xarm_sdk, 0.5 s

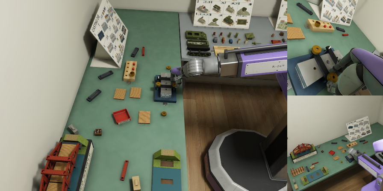R 637 -82 81, 0 0 -100, 48 -87 0, 17, tips 15 29 122, 23 61 123, 6 62 123, -8 29 64, -17 31 56. Base. Camera 757 807 975, 3 -66 -75, -100 -7 2
arm.set_servo_cartesian([637.1, -81.7, 81.5, -179.8, -0.1, 29.0])
arm.set_gripper_position(159)
arm.move_thumb(14.7, 29.1, 121.6)
arm.move_index(23.4, 60.8, 122.5)
arm.move_middle(5.9, 62.3, 123.1)
arm.move_ring(-8.1, 29.0, 64.1)
arm.move_little(-17.0, 30.6, 56.3)
base.move(0.0, 0.0, 0.0)

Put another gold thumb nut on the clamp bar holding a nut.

arm.set_servo_cartesian([636.1, -82.5, 80.5, -180.4, 0.3, -38.6])
arm.set_gripper_position(25)
arm.move_thumb(16.4, 43.1, 117.1)
arm.move_index(22.1, 52.1, 120.5)
arm.move_middle(5.6, 53.5, 119.8)
arm.move_ring(-8.6, 29.3, 62.6)
arm.move_little(-16.1, 30.6, 56.8)
base.move(-0.2, 0.1, 0.0)
